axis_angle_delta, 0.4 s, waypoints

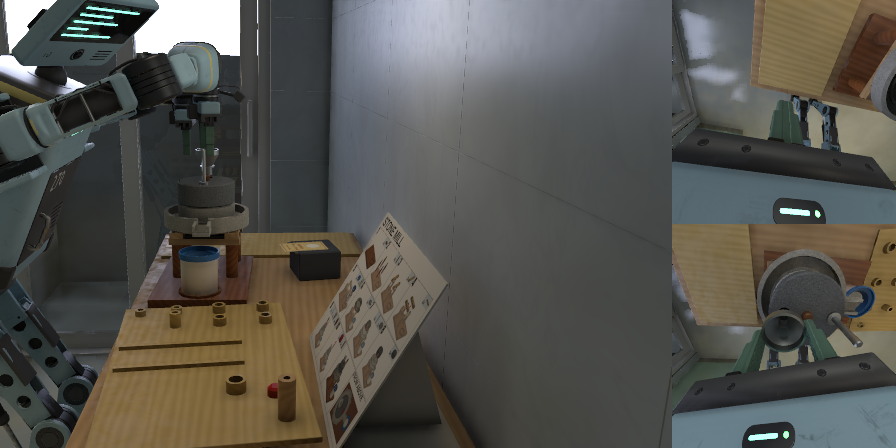R 447 54 1122, 0 0 -100, 27 -96 0, 55. L 372 315 1082, 1 1 -100, -2 -100 -1, 0. Base. Camera 568 -1648 1358, 12 96 -24, 99 -12 3

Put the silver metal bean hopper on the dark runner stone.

right position: 0.1 0.0 -0.8; gripper: 4.6
left position: 0.0 0.0 0.0
base: 0.0 0.0 0.0
